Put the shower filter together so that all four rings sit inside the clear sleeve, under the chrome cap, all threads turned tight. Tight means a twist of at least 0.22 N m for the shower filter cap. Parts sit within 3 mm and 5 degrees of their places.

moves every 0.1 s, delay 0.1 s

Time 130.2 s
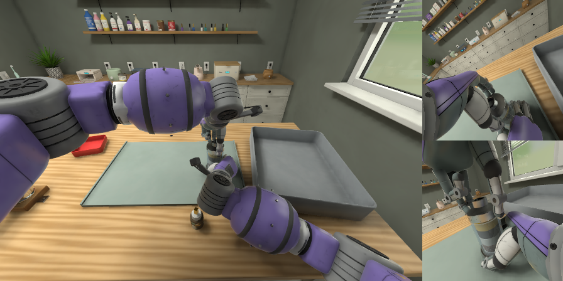C535 R498598356461566565581490558057t516510624i524577626m507587625r490543556e562586277 L499574356501600500537500407061t515492624i523415625m507415625r490459566e437522304 E501535

L500501499499447501500e554502498
L500502498499451501500e552500494
L501500499499460501500
L501500500500467500500
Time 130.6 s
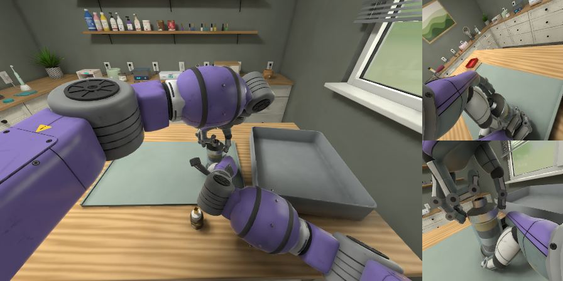C535 R498598356461566565581490558057t516510624i524577626m507587625r490543556e562586277 L498574356500600500592500461061t515492624i523415625m507415625r490459566e460522303 E501535

L500501499500470500500
L500501499499481501500
L501500500500493500500
hold
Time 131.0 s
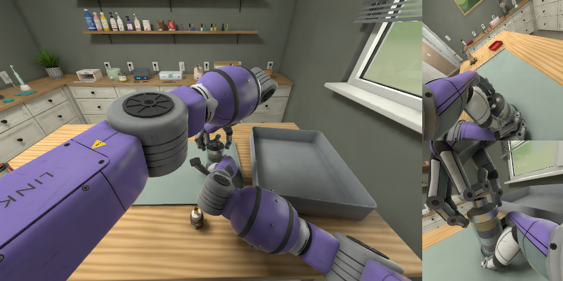C535 R498598356461566565581490558057t516510624i524577626m507587625r490543556e562586277 L499574356500600500600500502061t515492624i523415625m507415625r490459566e477526299 E501535

hold
L500500500500502501500t500498500i501502500m500502500e498496500
L500500500500504501500t500495500i501505500m500505500
L500500500500505500500
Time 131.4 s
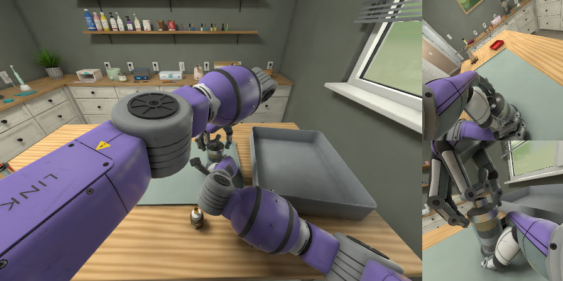C535 R498598356461566565581490558057t516510624i524577626m507587625r490543556e562586277 L499574356500600500600500502061t515491624i523415625m507415625r490459566e477525299 E501535

L500501500500507499500t500495500i500505500m500505500
L500500501500518500500t500501500i500505500m500501500
L500500501500531500500t499500500i500501500
L500500500499539500500t500493500i499503500m500504499r500500499e457485508
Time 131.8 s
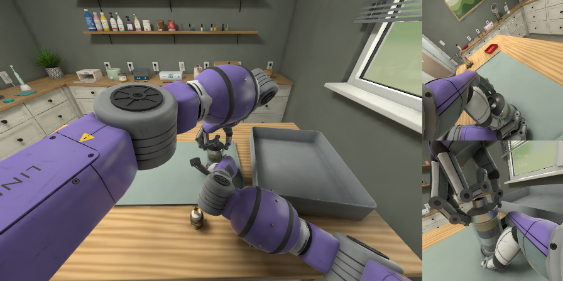C535 R498598356461566565581490558057t516510624i524577626m507587625r490543556e562586277 L499574356500600500599500487054t515488625i524420625m507419626r490459566e470523301 E501535

L500500500499545500500t501485498i499505499m500507498r500500497
L500500500500549499500t501481497i499507499m499509498
L499500500500552499500i500507499r500500497e449490500
L499500500500552500500t500482497i500509499m500509498r500500497
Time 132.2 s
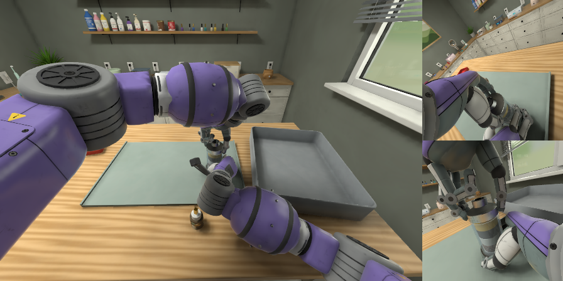C535 R498598356461565565581490558057t516510624i524577626m507587625r490543556e561586277 L499574356500600500569500427051t516487624i524421625m506421625r490459564e449518304 E501535

L500500500499552500500
L500500501499553499500i499509499r500500497e454503492
L499500501499553499500r500500497
L499499500500551499500
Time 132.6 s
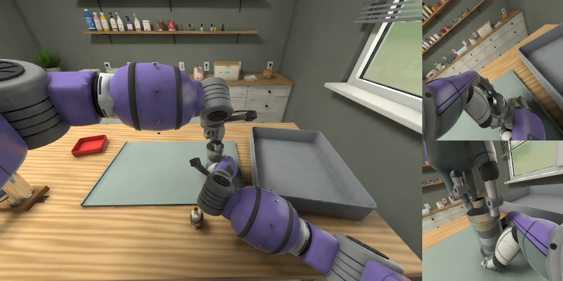C535 R498598356461566565581490558057t516510624i524577626m507587625r490543556e562586277 L499575356499600500505500400050t516486624i524421625m506421625r490459561e428517301 E501535

L499500501500547499500t499482497r500499497e478511494
L499499502500544499500
L500499502499541499500
L500499502499542500500r500499499
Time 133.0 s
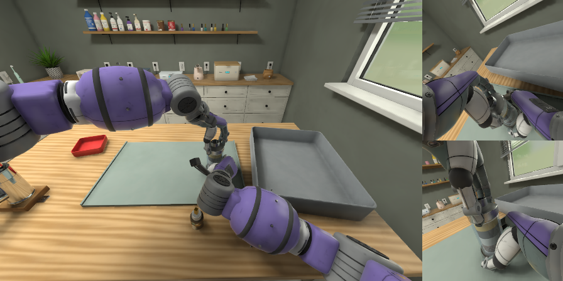C535 R498598356461566565581490558057t516510624i524577626m507587625r490543556e562586277 L499575355499600501430500429050t516486624i524421625m506421625r490459557e418522299 E501535

L500499502500543500500e517530507
L500499502499547500500
L499500501499548500500t498482497r499499500
L500500501499541499500
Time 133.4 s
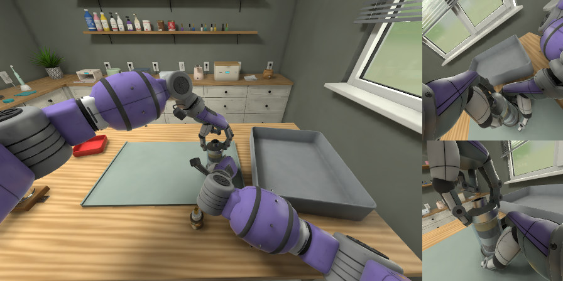C535 R498598356461566565581490558057t516510624i524577626m507587625r490543556e562586277 L499575356499600501401499489050t516486624i524421625m507421625r490458556e426533302 E501535

L500500501499534500500
L500500501499530501500
L501499500499521501500
hold
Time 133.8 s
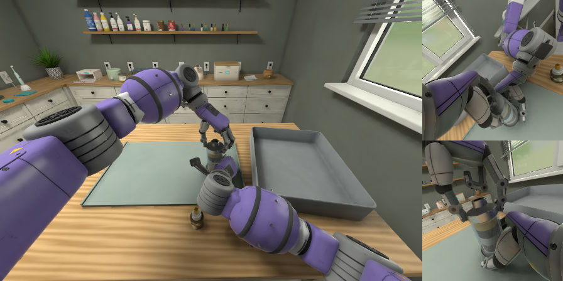C535 R498598356461566565581490558057t516510624i524577626m507587625r490543556e562586277 L499575356501600500410500543050t516486624i524421625m507421625r489457556e446532305 E501535

hold
L500499500500500500500t497483497
hold
hold
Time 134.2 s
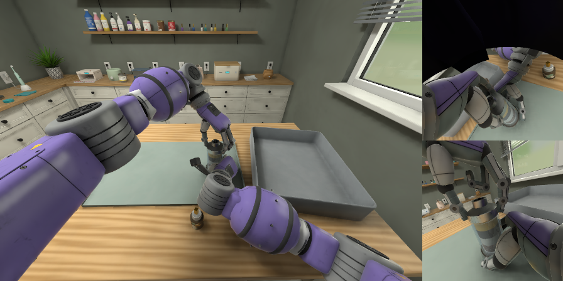C535 R498598356461566565581490558057t516510624i524577626m507587625r490543556e562586277 L499575356500600500413500550050t516486624i524421625m507421625r489457556e451531305 E501535

L500499500500497501500t498484498i499508499m500509499
L500499500500496500500t499493500i500504500m500504500
L500500500499495500500t501500500i500499500m499500500
L500500501499492500500t501501500m500499500
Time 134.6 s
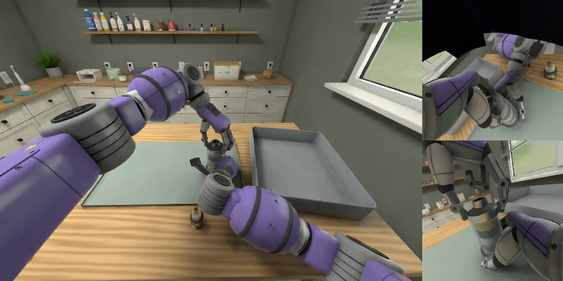C535 R498598356461566565581490558057t516510624i524577626m507587625r490543556e562586277 L499575356500600501412500547051t515487624i524421625m507420625r489457556e448532305 E501535

L500500501500480501500t501502500i500498500m500498500
L499500501500468500500t500502500i500498500m500498500e449505495
L499501500500461499500t500504500i499496500m500496500
L500501499499456499500
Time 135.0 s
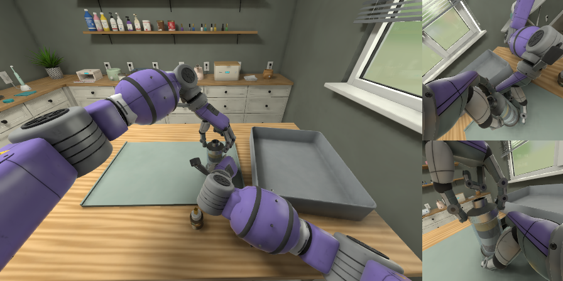C535 R498598356461566565580490558057t516510624i524577626m507587625r490543556e562586277 L499574356499600501402499520056t515489624i525418625m507418626r489457556e435533304 E501535

Rt499528495i499487498m499485498 L500500499499454499500m500498500
L500500499500454499500t500501500r500502504e473484491
L500500499500455499500r501503506
L500500500500456499500t500499500r501503507
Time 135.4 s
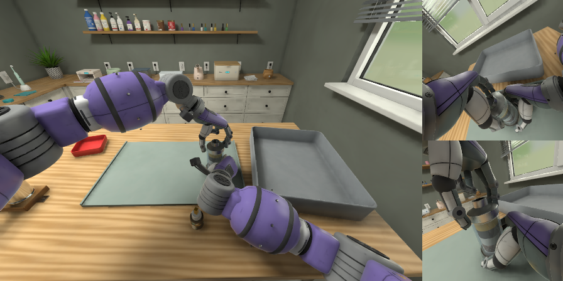C535 R498598356461566565581490558057t516510624i525577626m506587625r490543556e562586277 L499575356499600500412499453062t515492624i524415625m507415626r489457557e419530300 E501535

L501500500500454500500r500501506
L501500500500452500500r500500504
L501500501500450500500
L500500501500448500500
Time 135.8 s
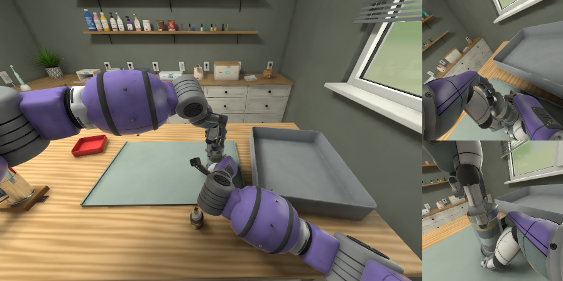C535 R498598356461566565581490558057t516510624i525577626m506587625r490543556e562586277 L499575355500600500462500408061t515491624i524415625m506415626r490460565e421523300 E501535

L500500501500447500500
L500500500500446501500e548499508
L501500500499448501500
L501500500499447501500e554504502
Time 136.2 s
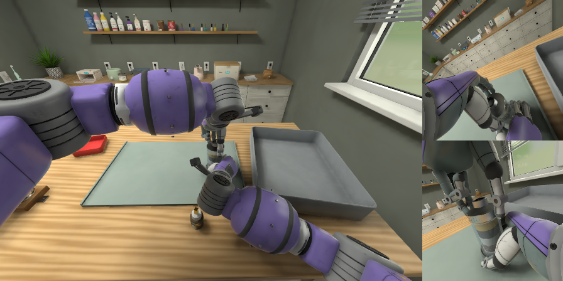C535 R498598356461566565581490558057t516510624i525577626m506587625r490543556e562586277 L499575356501600500540500408061t515491624i524415625m506415626r490460565e438522304 E501535

L500502499499446501500e557500498
L500501498499451501500
L501499499499461501500
L501501499499467500500e542505490
